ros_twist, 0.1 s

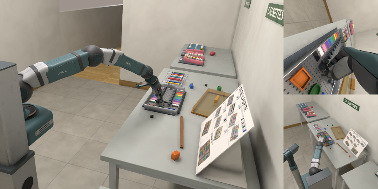R 686 -477 30, -9 -47 -88, 100 -3 -8, 6, tips 15 33 124, 15 62 125, 7 45 64. Base. Camera -646 -670 656, 89 21 -41, 26 -96 7

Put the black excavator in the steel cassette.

twist: {linear: {x: 0.008, y: -0.005, z: 0.010}, angular: {x: 0.00, y: 0.00, z: 0.00}}
gripper: {position: 0.006}
thumb: {thumb_x: 0.000, thumb_y: 0.000, thumb_z: 0.000}
index: {index_x: 0.000, index_y: 0.000, index_z: 0.000}
middle: {middle_x: 0.000, middle_y: 0.000, middle_z: 0.000}
cmd_vel: {linear: {x: 0.000, y: 0.000}, angular: {z: 0.00}}
